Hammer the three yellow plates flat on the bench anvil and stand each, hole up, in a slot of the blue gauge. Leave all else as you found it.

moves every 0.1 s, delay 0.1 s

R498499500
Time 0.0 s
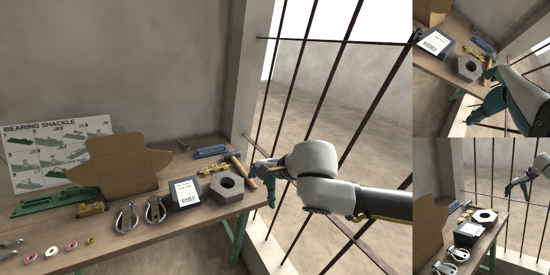C532 R548600337500600500473500596096t515488623i521606624m504606625r487607622l472604602e622548267

R498496500
R498491500e501493498
R498484499e500481498
R498478499e500472497
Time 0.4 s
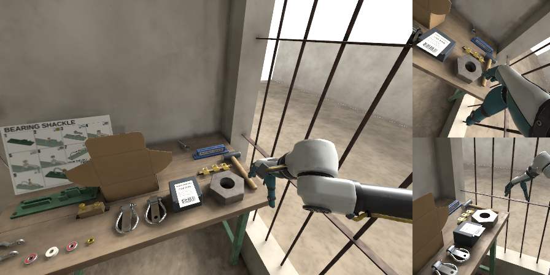C532 R547599337500600500473500596096t515488623i521606624m504606625r487607622l472604602e622545268

R498475499e500470497
R498479500e500474498
R499483500501500500500e500479498
R499482500e500476499
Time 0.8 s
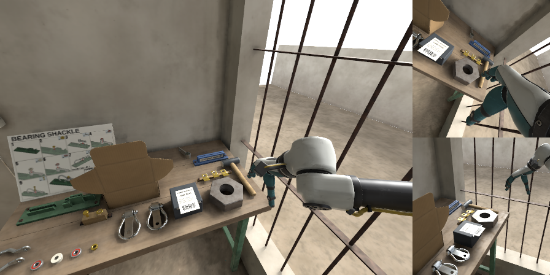C531 R547598340500600500473500596096t515488623i521606624m504606625r487607622l472604602e620541270

R498476500e499469498
R498474500500500500500e498465499
R498476500e498468499
R498476500e499471499
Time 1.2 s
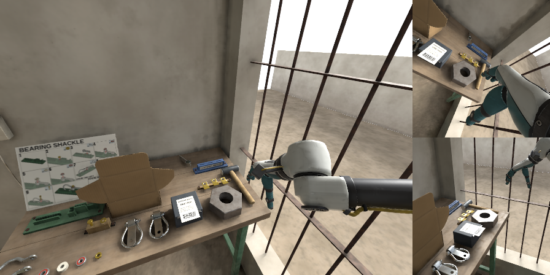C530 R546599343500600500473500596096t515488623i521606624m504606625r487607622l472604602e618538272

R498476500e499473499
R498477500e499474499
R499477501e499474500
R499475501e499474499
